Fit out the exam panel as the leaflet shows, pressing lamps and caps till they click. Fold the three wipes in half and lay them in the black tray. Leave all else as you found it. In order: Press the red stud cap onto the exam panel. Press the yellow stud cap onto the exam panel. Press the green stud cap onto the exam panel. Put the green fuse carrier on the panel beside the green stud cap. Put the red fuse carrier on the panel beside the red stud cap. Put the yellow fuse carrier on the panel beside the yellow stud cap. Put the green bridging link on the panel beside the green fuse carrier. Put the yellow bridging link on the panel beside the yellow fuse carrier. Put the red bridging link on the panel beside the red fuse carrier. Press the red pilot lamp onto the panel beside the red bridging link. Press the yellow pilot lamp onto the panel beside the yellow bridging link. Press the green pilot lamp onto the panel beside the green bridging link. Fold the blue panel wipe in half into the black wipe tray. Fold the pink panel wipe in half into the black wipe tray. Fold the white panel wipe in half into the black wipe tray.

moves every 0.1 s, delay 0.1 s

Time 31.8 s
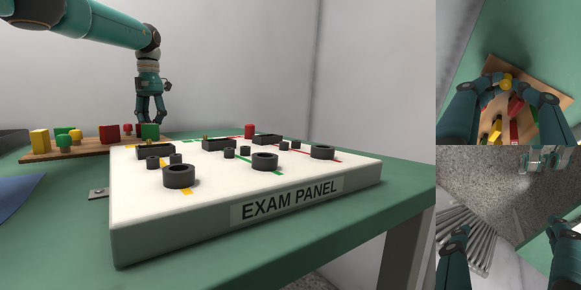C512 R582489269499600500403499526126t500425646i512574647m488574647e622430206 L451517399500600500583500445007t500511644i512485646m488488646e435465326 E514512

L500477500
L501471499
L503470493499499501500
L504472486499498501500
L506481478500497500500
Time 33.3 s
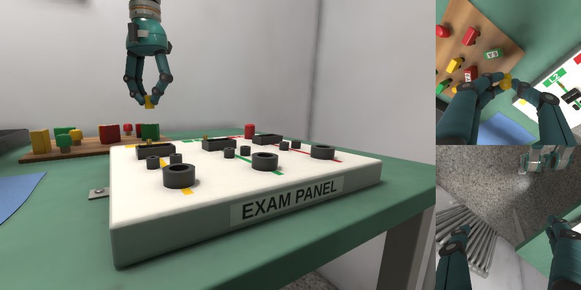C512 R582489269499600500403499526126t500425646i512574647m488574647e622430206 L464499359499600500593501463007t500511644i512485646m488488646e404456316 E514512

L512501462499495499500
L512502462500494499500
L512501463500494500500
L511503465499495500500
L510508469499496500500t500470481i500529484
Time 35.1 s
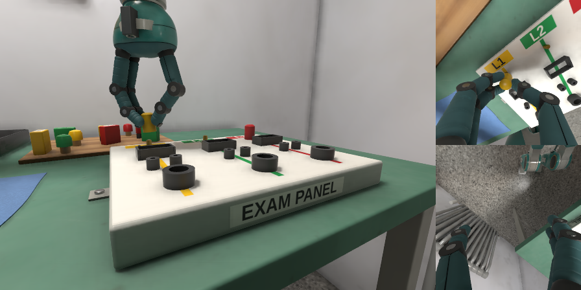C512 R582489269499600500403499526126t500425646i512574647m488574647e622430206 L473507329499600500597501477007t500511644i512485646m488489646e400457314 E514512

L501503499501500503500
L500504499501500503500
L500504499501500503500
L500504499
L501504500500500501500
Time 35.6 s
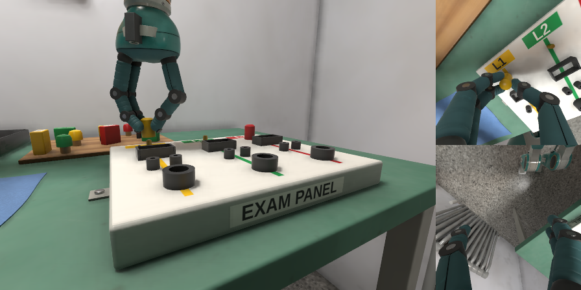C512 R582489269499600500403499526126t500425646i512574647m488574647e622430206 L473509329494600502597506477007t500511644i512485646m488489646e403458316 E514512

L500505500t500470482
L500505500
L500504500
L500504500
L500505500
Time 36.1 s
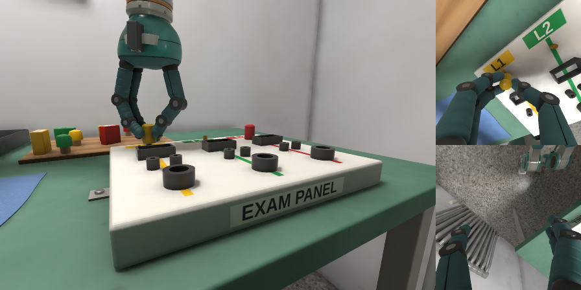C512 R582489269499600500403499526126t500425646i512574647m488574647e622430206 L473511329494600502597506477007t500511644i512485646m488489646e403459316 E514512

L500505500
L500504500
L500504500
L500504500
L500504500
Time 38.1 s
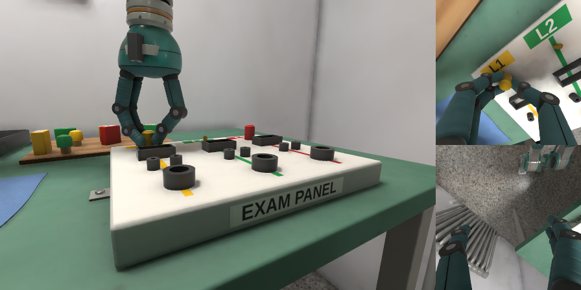C512 R582489269499600500403499526126t500425646i512574647m488574647e622430206 L473514329494600502597507477006t500510643i512485645m488489646e403460316 E514512

L500511501
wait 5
L499510501
L499507501
L500504501
L500502501
L500499501
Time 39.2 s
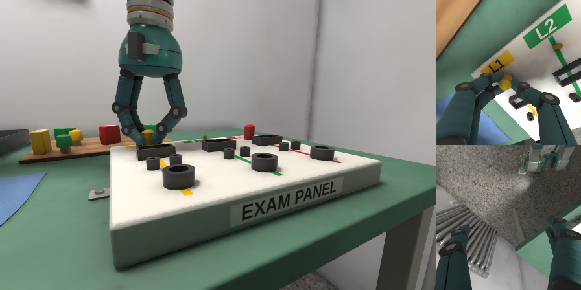C512 R582489269499600500403499526126t500425646i512574647m488574647e622430206 L473513328493600502597507477006t500510643i512484645m488489646e403460316 E514512

L500496501
L500495501
L500494501
L500496501
L500497501
L500498501
hold
hold
L500500500
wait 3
Lt500480489i500517493m500516492
Lt500496499i500503499m500503499
Lt500501500i500499500m500499500
Lt500502500i500498500m500498500
Lt500503500i500497500m500497500
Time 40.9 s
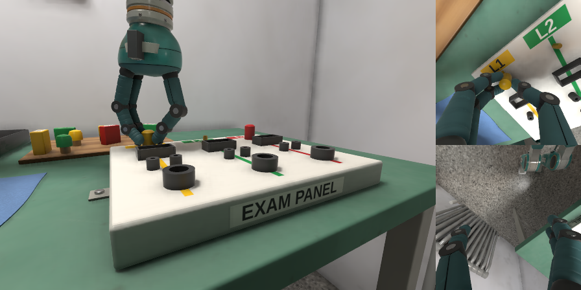C512 R582489269499600500403499526126t500425646i512574647m488574647e622430206 L473513328494600502597506477011t500513644i512482646m488486646e403460316 E514512

Lt500507500i500494500m500492500
Lt500513501i500490500m500488500
Lt500510501m500488500
Li500497500m500494500
hold
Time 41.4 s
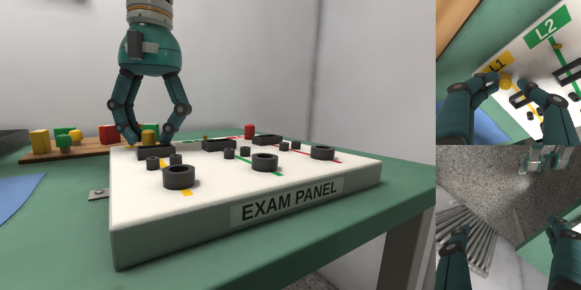C512 R582489269499600500403499526126t500425646i512574647m488574647e622430206 L473513328494600502597506477034t500525645i512474646m488474646e403460316 E514512

Lt500501500m500501500
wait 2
L500497500
L500494501
L500488501500500498500
L498482501499500497500
L492476505499500496500
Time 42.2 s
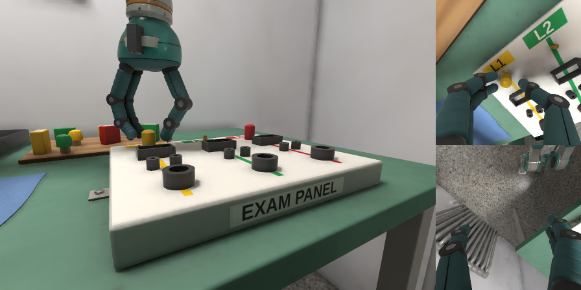C512 R582489269499600500403499526126t500425646i512574647m488574647e622430206 L473509329496600501597505477034t500526645i512474646m488475646e401458315 E514512

L486475511499499496500
L476483518499498497500
L468492523500497499500
L465497526500497500500
L465498526500497501500
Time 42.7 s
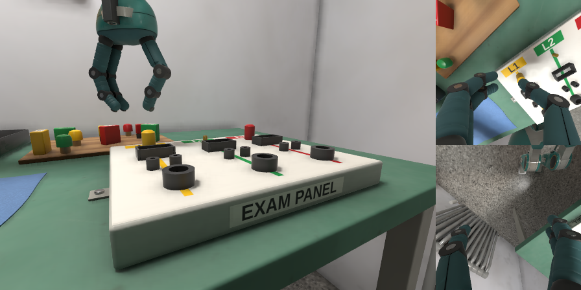C512 R582489269499600500403499526126t500425646i512574647m488574647e622430206 L461500337500600500598500480034t500526645i512474646m488475646e392456308 E514512

L465499526500497501500
L465499526
L465499527501498500500e491497491
L465500527501497500500e493495492
L465500526500497500500e495499495
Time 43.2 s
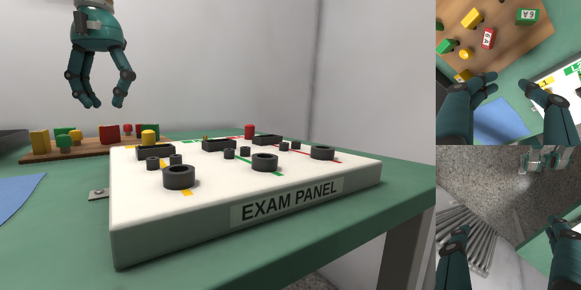C512 R582489269499600500403499526126t500425646i512574647m488574647e622430206 L442500352500600500599500485034t500526645i512474646m488475646e386455303 E514512

L465501526500497500500
L465501526501497500500
L465502526501498501500
L465501526500498501500
L466502526500497501500
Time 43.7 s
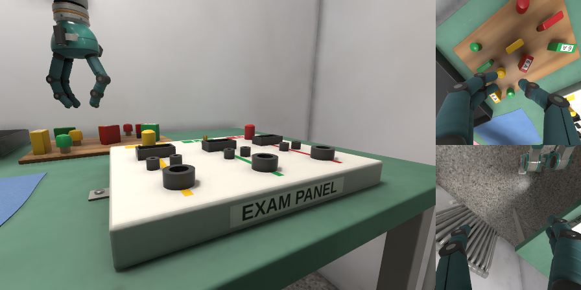C512 R582489269499600500403499526126t500425646i512574647m488574647e622430206 L422500367500600500599500490034t500526645i512474646m488475646e386457304 E514512

L468505524500497500500
L472508521501498500500
L480512515501499501500
L489514508
L496511504
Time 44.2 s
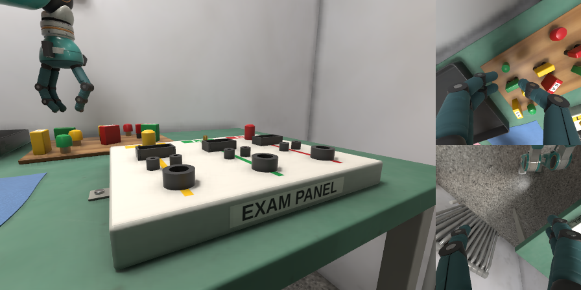C512 R582489269499600500403499526126t500425646i512574647m488574647e622430206 L408504378500600500600500494034t500526645i512474646m488475646e389459307 E514512

L498505502
L499502500500499500500
L500500500
hold
hold
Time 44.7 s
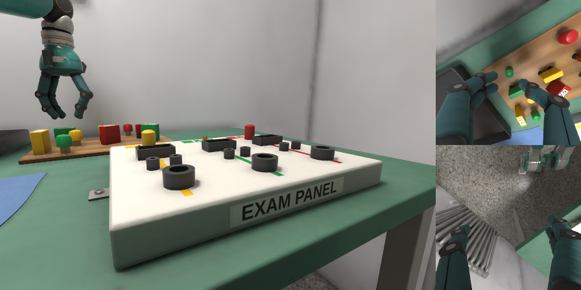C512 R582489269499600500403499526126t500425646i512574647m488574647e622430206 L407507378500600500600500495034t500526645i512474646m488475646e389460307 E514512

L501502500
L501506500
L501510500
L501512500
L501514499
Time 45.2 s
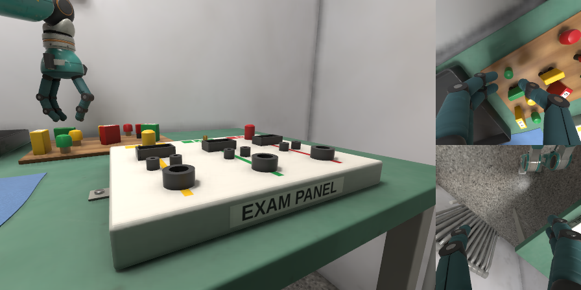C512 R582489269499600500403499526126t500425646i512574647m488574647e622430206 L408510379500600500600500495034t500526645i512474646m488475646e389461307 E514512

L501515499
L501514500501501500500
L502513500
L501510500500500500500
L501507500
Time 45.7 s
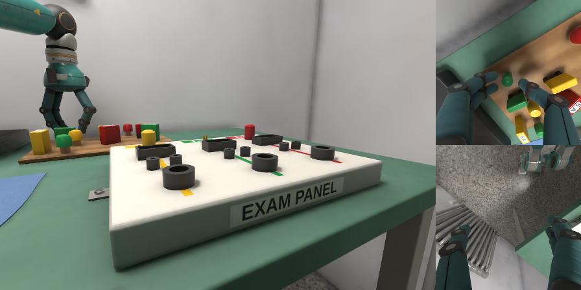C512 R582489269499600500403499526126t500425646i512574647m488574647e622430206 L408517378500600500600500494034t500526645i512474646m488475646e388463306 E514512

hold
L500501500
hold
hold
Lt500497500i500503500m500504500
Lt500496500i500504500
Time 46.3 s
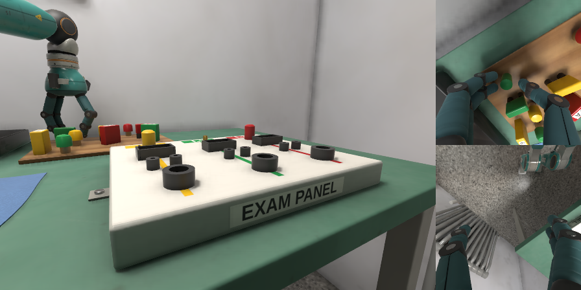C512 R582489269499600500403499526126t500425646i512574647m488574647e622430206 L409519378500600500600500494033t500525645i512475646m488476646e388464306 E514512

Lm500505500
Lt500496500i500504500m500505500
Lt500496500i500504500m500504500
Lm500505500
Lt500496500i500504500m500505500
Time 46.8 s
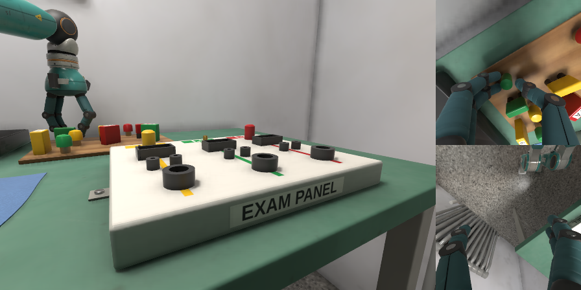C512 R582489269499600500403499526126t500425646i512574647m488574647e622430206 L408518378500600500600500494020t500519645i512481646m488482646e388464306 E514512

Lt500496500i500504500
Lm500505500
Lt500496500i500504500m500505500
Lt500501500i500504500m500505500
Lt500501500i500499500m500501500
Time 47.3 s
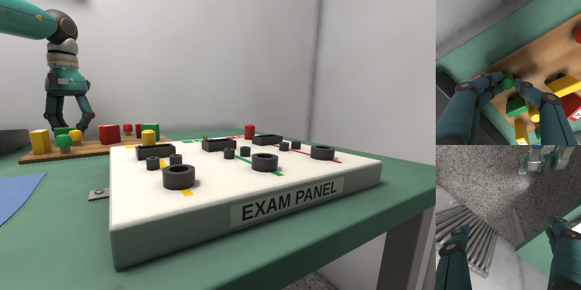C512 R582489269499600500403499526126t500425646i512574647m488574647e622430206 L408518378500600500600500494013t500516645i512485646m488488647e388464306 E514512

Lt500487495i500509497m500510496
Lt500472486i500518492m500519491
Lt500465478i500527486m500526485
Lt500468479m500526485
Lt500469480i500528485m500527485
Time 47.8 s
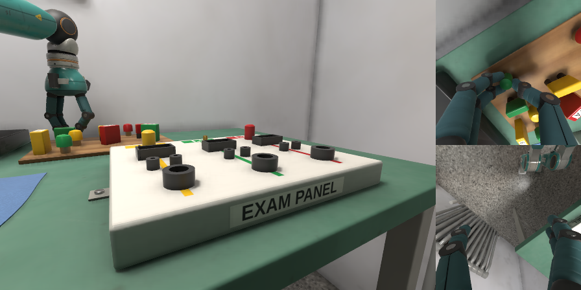C512 R582489269499600500403499526126t500425646i512574647m488574647e622430206 L408518378500600500600500494007t500511643i512485646m488490646e388464306 E514512

Li500529485m500526486
Lt500470481
hold
L500499500
L500498500
L500494500
L500489500
L500482500
